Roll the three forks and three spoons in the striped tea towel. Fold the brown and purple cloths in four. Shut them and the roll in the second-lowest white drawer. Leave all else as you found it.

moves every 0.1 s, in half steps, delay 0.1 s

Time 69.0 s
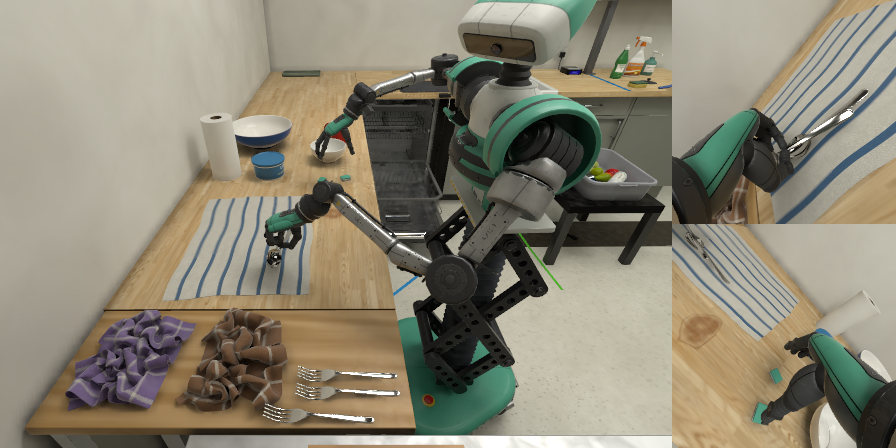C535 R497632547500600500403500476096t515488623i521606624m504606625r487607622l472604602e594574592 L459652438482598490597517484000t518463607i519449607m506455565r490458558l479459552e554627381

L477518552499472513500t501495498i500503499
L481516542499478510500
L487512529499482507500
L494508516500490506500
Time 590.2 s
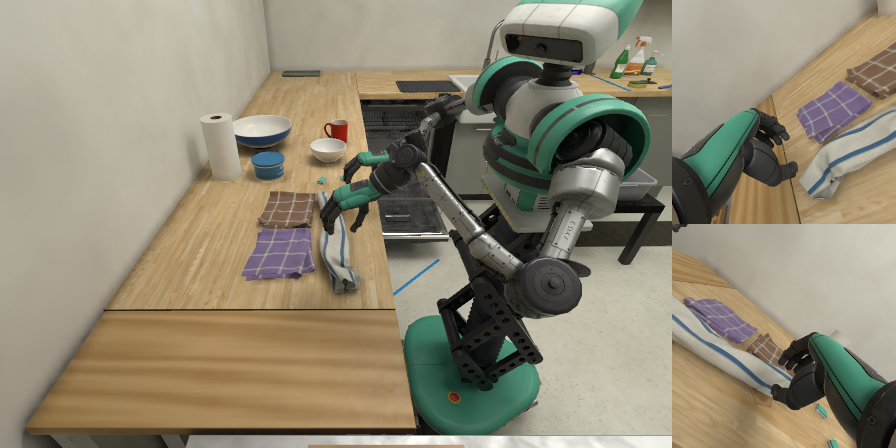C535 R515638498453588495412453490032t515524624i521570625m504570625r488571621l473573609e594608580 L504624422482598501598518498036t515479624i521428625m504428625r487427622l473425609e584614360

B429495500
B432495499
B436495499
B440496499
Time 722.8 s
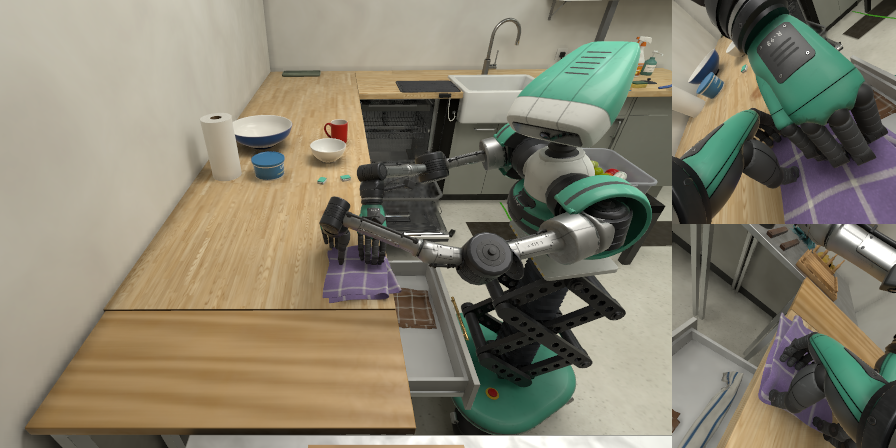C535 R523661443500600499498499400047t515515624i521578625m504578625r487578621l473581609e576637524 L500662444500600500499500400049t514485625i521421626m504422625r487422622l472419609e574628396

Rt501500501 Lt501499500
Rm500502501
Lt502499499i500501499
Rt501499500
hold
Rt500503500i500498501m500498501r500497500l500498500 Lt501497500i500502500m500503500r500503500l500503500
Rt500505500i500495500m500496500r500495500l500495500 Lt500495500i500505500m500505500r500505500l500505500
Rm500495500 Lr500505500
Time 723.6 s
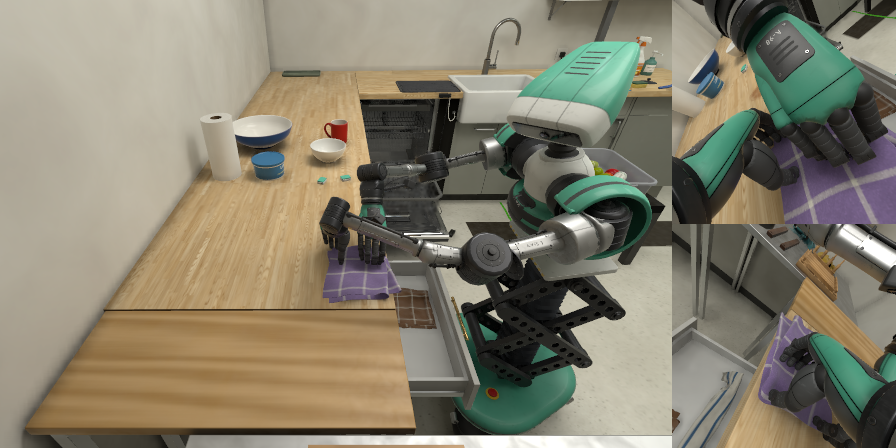C535 R523661443499600499498499400047t515516625i521578625m504577625r487578621l473581609e576637524 L500662444500600500499500400049t515486624i521422625m504422625r487422622l472420609e574629396

R499510501t500505500i500494500m500495500r500495500l500495500 Li500504500m500505500r500505500l500505500
Rt500505500i500495500m500495500r500495500l500495500 L500510500t501495500i500504500m500505500r500505500l500505500
Ri500495500m500495500r500495500l500495500 Li500504500r500505500l500505500
Rt500506500i500494500m500495500r500495500l500495500 Li500504500m500505500r500505500l500505500
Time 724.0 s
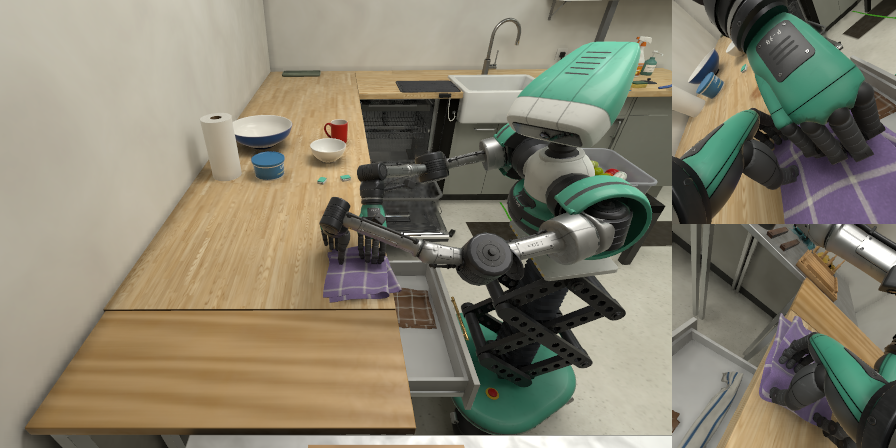C535 R524661443500600499499499400039t515519625i521573626m504573625r487571621l473574609e576637524 L500662444500600500499500400041t514484624i521428625m504428625r487429622l472426609e574629396

Ri500494500m500495500r500495500l500495500 Lt501495500i500504500m500504500r500505500l500505500
Rt501507500i500494500m500495500r500495500l500495500 Li500504500m500504500r500505500l500505500
Rt501507499i500493499m500495500r500495500l500495500 Li500504500m500504500r500505500l500505500
Rt500507499i500493499m500495500r500495500l500495500 Lt501495500i500504500m500504500r500505500l500505500
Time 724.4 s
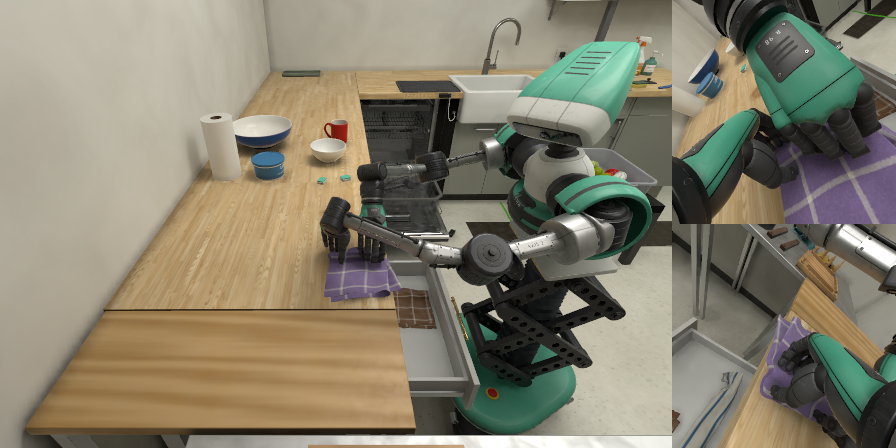C535 R524661443500600499499499400030t515523625i521568626m504567625r487565621l473568609e576637524 L500662444500600499499499400035t514482624i521433625m504432625r487435622l472433609e574629396

Rt500507500i500493500m500495500r500495500l500495500 Lt500494500i500504500m500504500r500505500l500505500
Rt500506500m500495500r500495500l500495500 Li500504500m500504500r500505500l500505500
Rt500506500i500495500m500495500r500495500l500495500 Lt500494500i500504500m500505500r500505500l500505500
Rt500508499i500493499m500495500r500495500l500495500 L497510500t500494500i500505500m500505500r500505500l500505500
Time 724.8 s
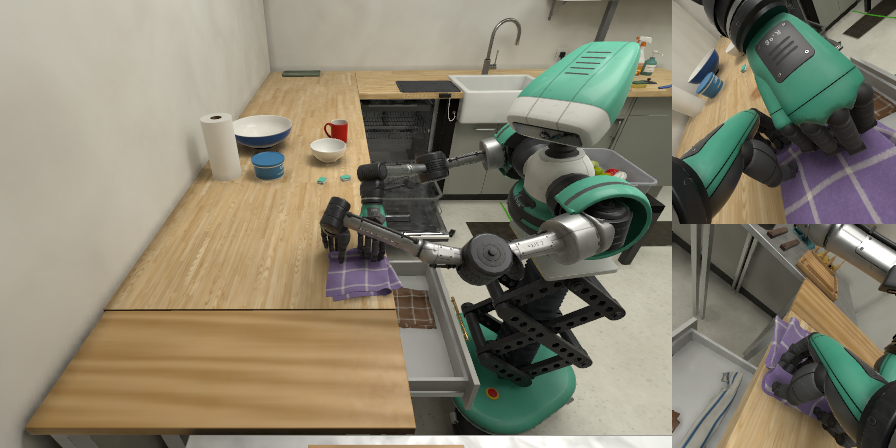C535 R524661443500600499499499400019t515528625i521562626m504562625r487559622l473562609e576637524 L500662444500600499499499400028t515479624i521437625m504437625r487441622l472439609e574629396

Rt501508499i500493499m500495500r500495500l500495500 Lt501494500i500505500m500505500r500505500l500505500
Rt501503499i500493499m500495500r500494500l500495500 Lt500493500i500505500m500505500r500505500l500505500
R499510501i500493500m500495500r500494500l500495500 Lt500493500i500506500m500505500r500506500l500506500
Rm500494499r500494499l500495500 Lt500495500i500506500m500506500r500506500l500506500
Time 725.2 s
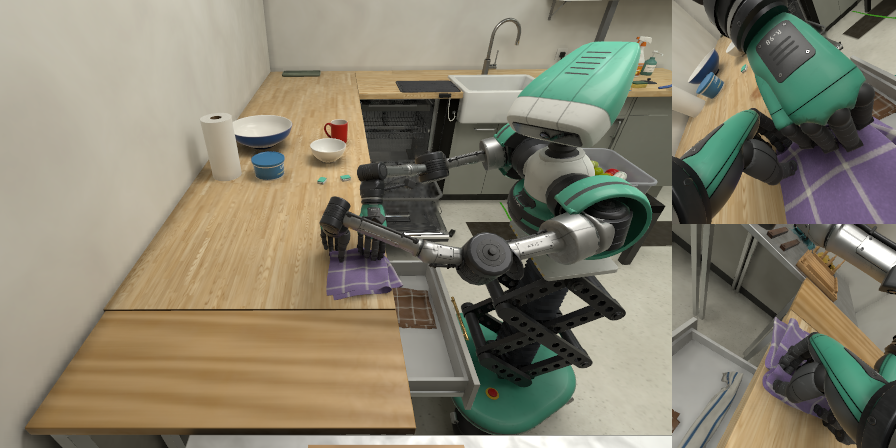C535 R524661443499600499499499400012t514531625i521557626m504557626r487554622l473555609e576637524 L500662444500600500499500400020t515476625i521441626m504442626r487447622l472445609e574628396

Ri500492499m500494500r500494499l500495500 Lt500498499i500507499m500506499
R499512504i500496499m501494500 Li500508498m500507499
Rm501494500 Li500508498m500506499
Rt502514497i500493497m501497498 L499510499m500505500
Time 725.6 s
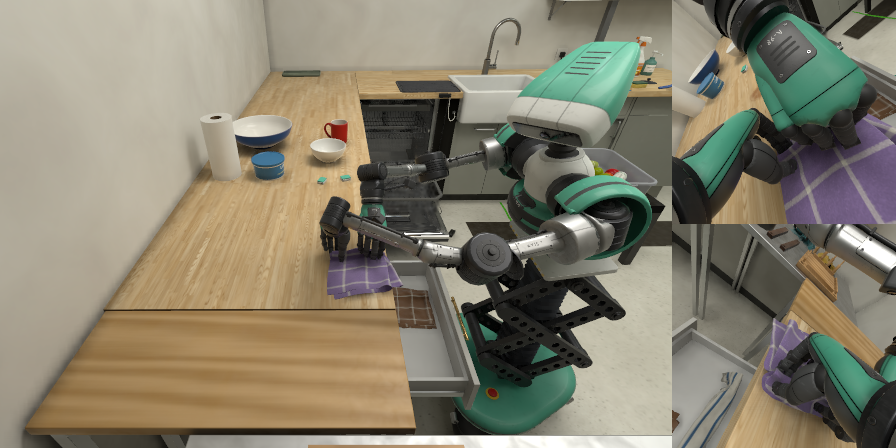C535 R524661443499600499499499400010t514528625i521552626m504552626r487549622l473550610e576637524 L500662444500600500499500400013t515475624i522447626m504448625r487453622l472451609e574628396

R499512504t502523494i499488496m500496497 Lt500492499i499503499m500501499
R499510504t503530490i498485494m500494496 L498510496t500482497i498507497m500503498
Rt503528490 Lt501474493i498511495m501505497
Ri499485493r501498499 Lt502474492i499513494
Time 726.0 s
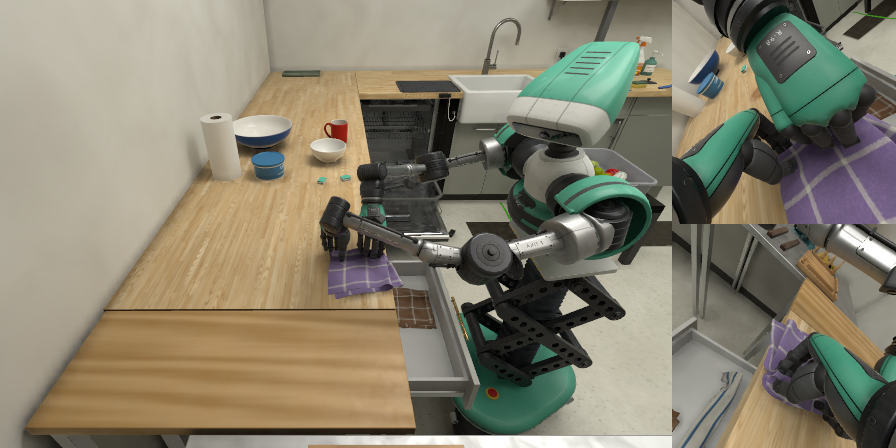C535 R524661443499600499499499400004t514532625i520551626m504551625r486549622l473549609e576637524 L500662444500600500499500400008t516473624i521449626m504450625r487453622l472451609e574629396

R499512501t504526490i502485494m501494497 Lt502475492i499514494m501507497
hold
L499512499
R500510503t503527490 Lt502476492i498515494m500508497
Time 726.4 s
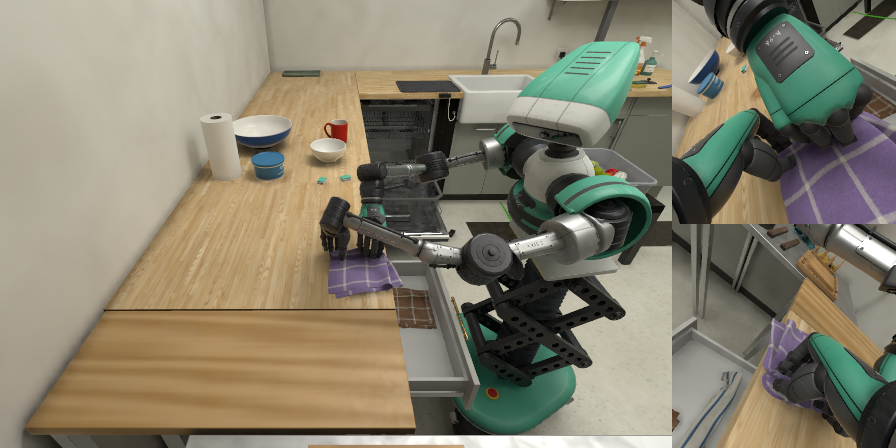C535 R523661443499600499499499400003t515532625i522550625m504550625r487549622l473549609e576637524 L500662444500600500499500400005t515469624i521449626m504450625r487453622l472451609e574629396

Rm500493498
L497510500t502475491
Rt503528490 Li502516493m501508496
R500512503i497485494m501493497 Lm501508496
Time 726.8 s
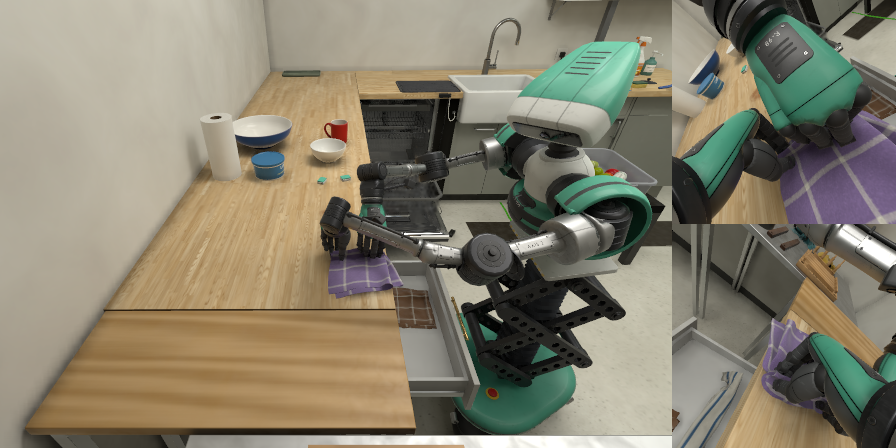C535 R523661443499600499499499400003t515532625i522549625m503549625r487549622l473549609e576637524 L500662444500600500499500400004t515469624i517449625m503451626r487453622l472451609e574629396

Lt503474491
L497512497i502515494
hold
Li500516493m502508496
Lt501473491
L499510499
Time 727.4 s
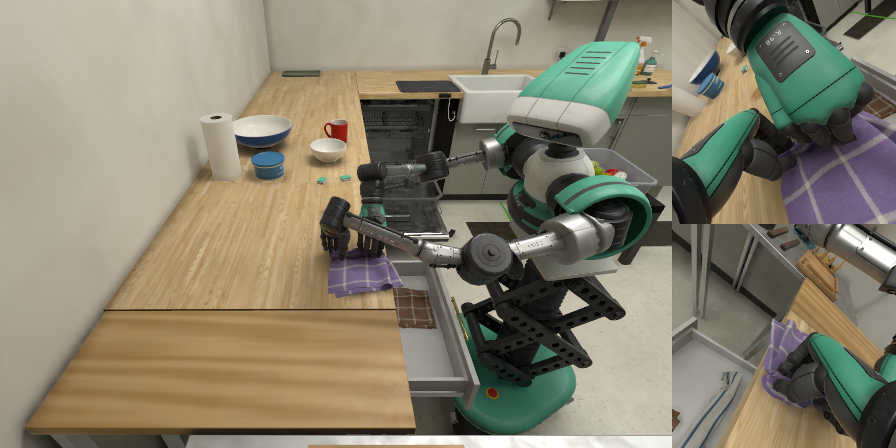C535 R523661443499600499499499400003t514532625i520549625m504549625r487549622l473549609e576637524 L500662444500600500499500400003t517469625i525452625m503452626r487453622l472451609e574629396

R499510501 Li495514494
hold
L499512499
R500512503
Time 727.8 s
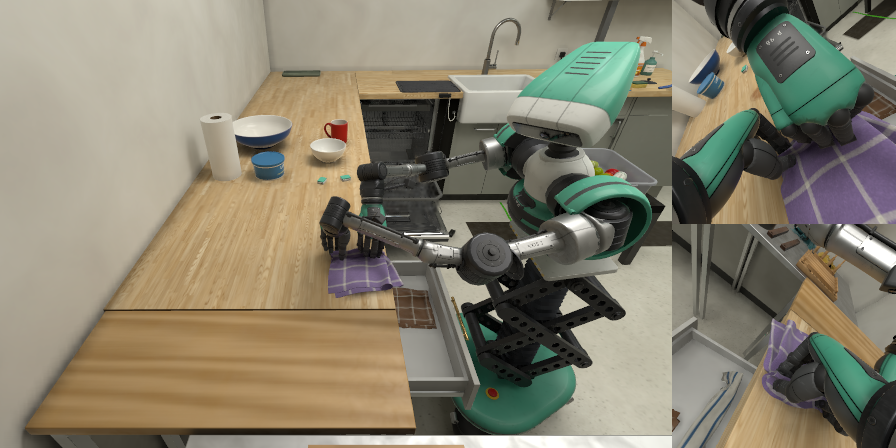C535 R523660443499600500499500400003t514532625i520549625m504549625r487549622l473549609e576637524 L500662444500600500499500400002t516468625i518450625m505452626r487453622l472451609e574628396

hold
L496510499
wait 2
R499506501 L497506497
R499500501 L499498499
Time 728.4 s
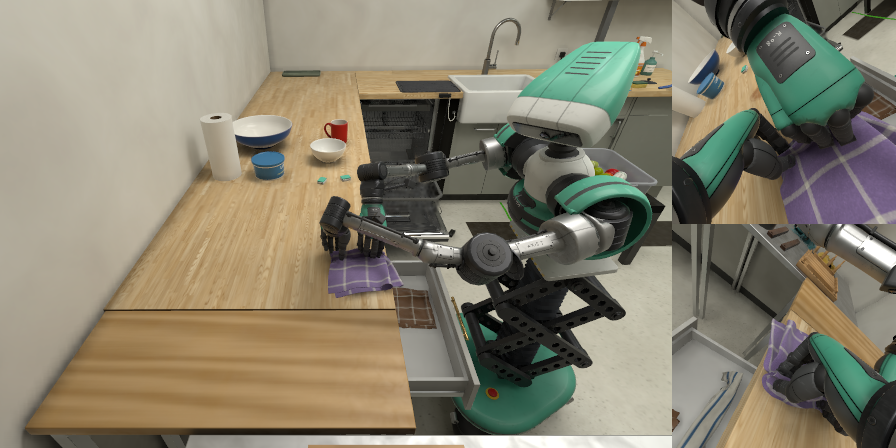C535 R524660443499600499499499400003t514532625i520549625m504549625r487549622l473549609e576637524 L500662444500600500499500400002t515468625i517451625m505452626r487453622l472451609e574628396

R499490501 L499490499
R501482501 L500480497
R503476500501500499500 L503472497
R504474498 L504470498
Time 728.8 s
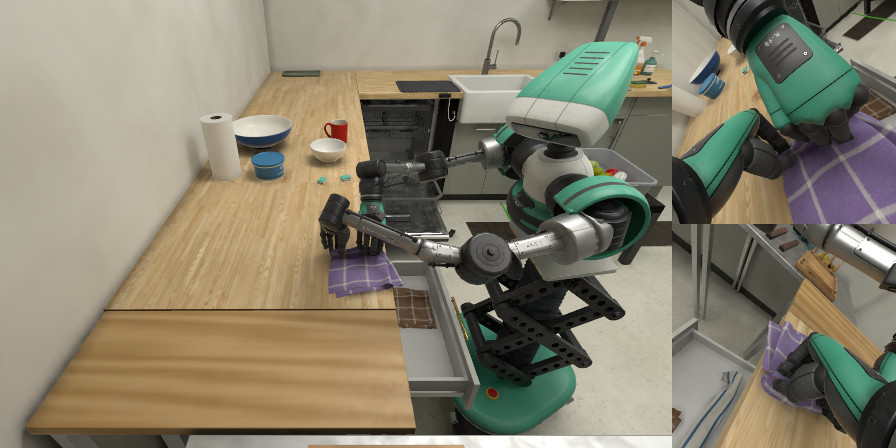C535 R523658443500600500499500400002t514532625i520549625m504549625r487549622l473549609e576636524 L500659444500600500499500400002t515468625i517450625m505452626r487453622l472451609e574628396

R506474497 L504472498
R506474497 L506474497501500501500
R506474497 L504476496
R504474496 L504476496
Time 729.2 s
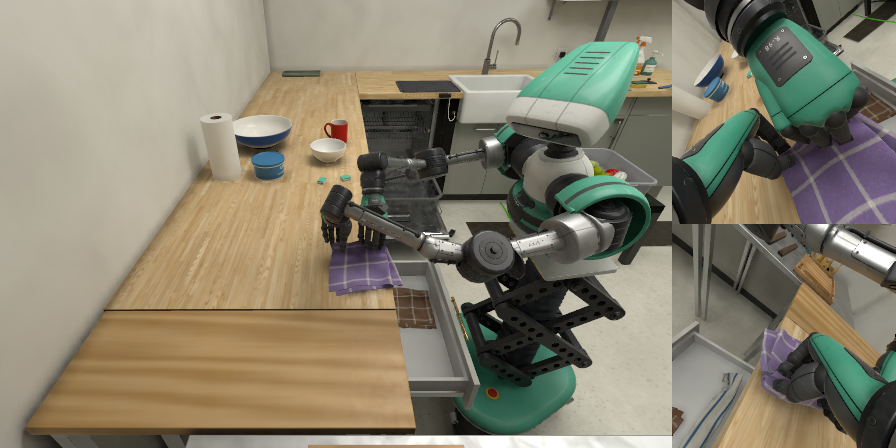C535 R524652443500600500499500400002t514532625i520549625m504549625r487549622l473549609e575633523 L501653443500600500499500400002t515468625i517450625m505452626r487453622l472451609e574626395

R505476494499500501500 L505474494499500501500
R505478494 L505474494
R507480495 L505480494
R506486497501502501500 L504486496
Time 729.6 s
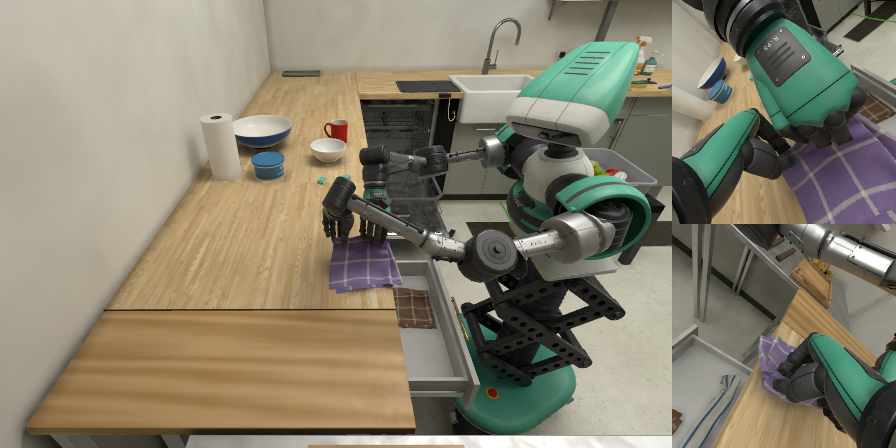C535 R525648441500600500499500400002t514532625i520549625m504549625r487549622l473549609e575631522 L502648442499600500499500400002t515468625i517450625m505452626r487453622l472451609e574624394

R503492497 L503492497
R501498499500500500500 L500496500
hold
hold
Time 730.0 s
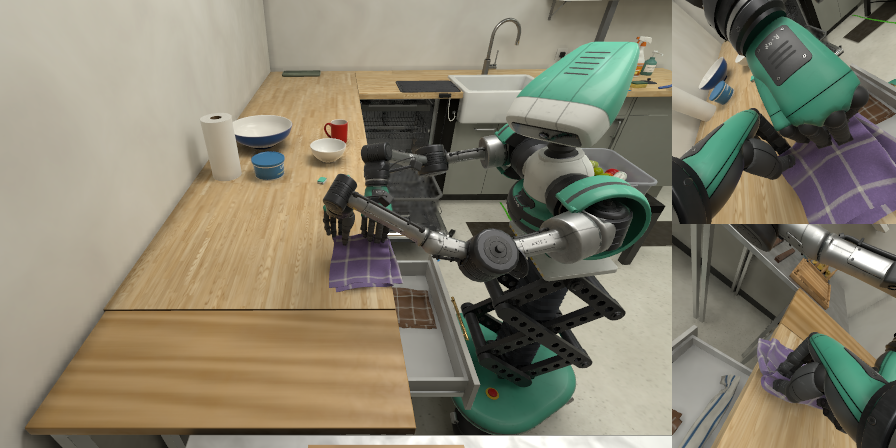C535 R525646441499600500499500400002t514532625i520549625m504549625r487549622l473549609e575630522 L502647442499600500499500400002t515468625i517450625m505452626r487453622l472451609e574623393

hold
hold
R501488499 L503488497
R504474496500500503500 L504472496500500503500
R508458491 L508454491
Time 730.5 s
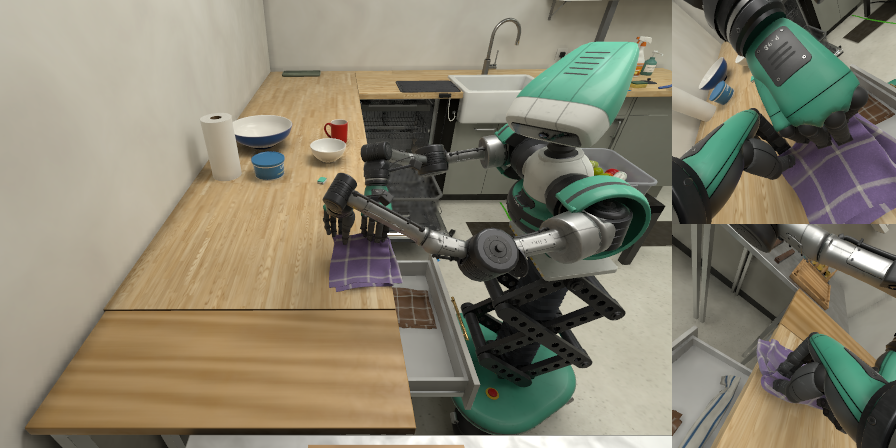C535 R525645441499600500499500400002t514532625i520549625m504549625r487549622l473549609e575629521 L502645441499600500499500400002t515468625i517450625m505452626r487453622l472451609e574623393

R514448488500500503500 L515446489500500503500
R516444488500502503500 L519442488500500503500
R521446489500502506500 L521444489499500504500
R524450489e499472501 L522446491500502506500e509480478
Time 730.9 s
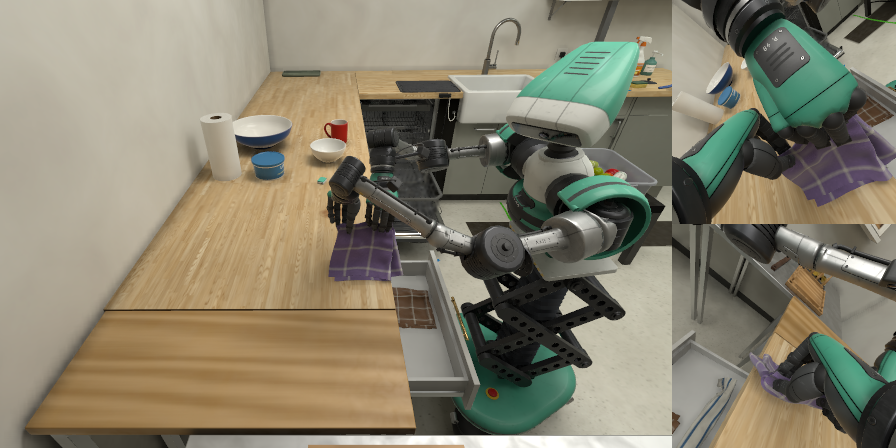C535 R528634438497600500498500400002t514532625i520549625m504549625r487549622l473549609e574624520 L505634439496600500499500400002t515468625i517450625m505452626r487453622l472451609e575620391

R525450490500500503500e499464504 L528448490
R531450490500500503500e499462510 L534446490500500503500
R538450491499500504500e499468510 L539448490
R544456491 L544454491500500503500
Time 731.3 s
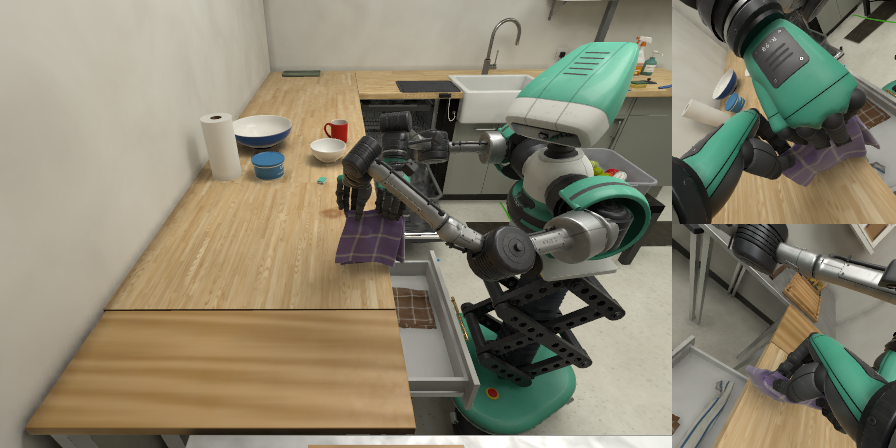C535 R534624436494600500498500400002t515532625i520549625m504549625r487548622l473549609e574617520 L511623437493600500498500400002t515468625i517450625m505452626r487453622l472451609e577616386

R548464492500500503500 L546462491500500503500
R552482494500500503500 L551478492500500503500
R554494495500500503500 L554490495500500503500
R558500496500500503500 L558496496
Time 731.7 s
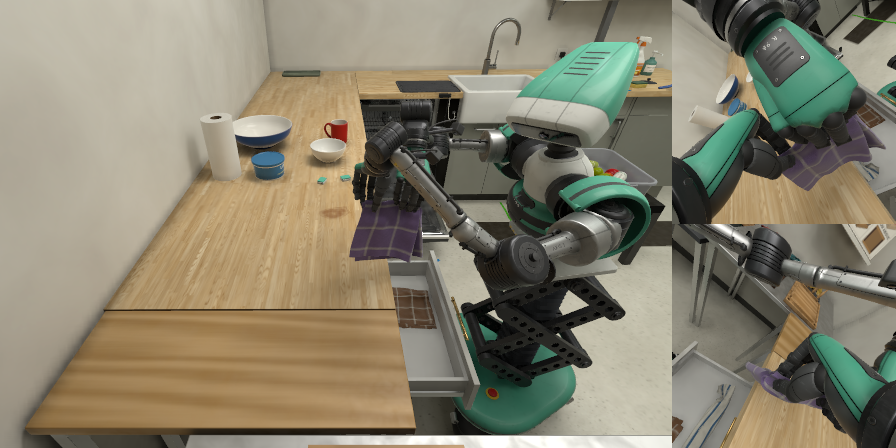C535 R544618435491600500498500400002t515532625i520549625m504549625r487548622l473549609e574615522 L521617435490600500499500400002t515468625i517450625m505452626r487453622l472451609e580616380

R562500497 L562498497501500501500
R565500497501500501500 L565498497
R565498497 L565498497499500501500e530508462
R559500498500500503500 L561500496499500501500
